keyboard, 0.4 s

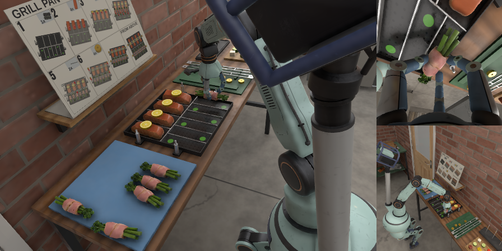R 39 623 1002, 4 100 7, 41 -8 91, 40, tips 0 -33 147, 22 13 148, -22 13 148. Base. Camera 692, -6 62 78, 100 10 0

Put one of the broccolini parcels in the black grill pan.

> d3 f2 w5 e2 x15
